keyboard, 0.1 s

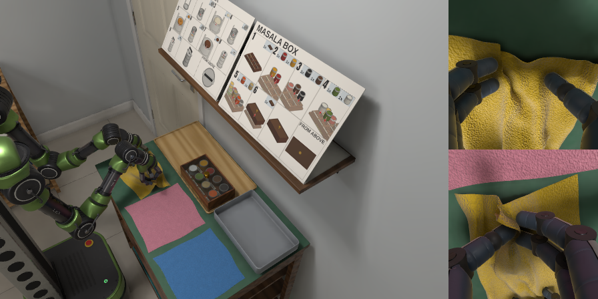R -340 1290 1034, -2 100 -1, -87 -3 -49, 0, tips 0 -15 143, 12 2 143, -12 -3 145. L -428 1323 1194, 5 100 3, 81 -6 58, 46, tips 0 30 146, 12 -33 146, -12 -32 147. Base. Camera 1343, 0 72 69, 100 0 0

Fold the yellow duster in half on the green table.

L> d2 w2 x13 index 0 -1 0 middle 0 -3 0
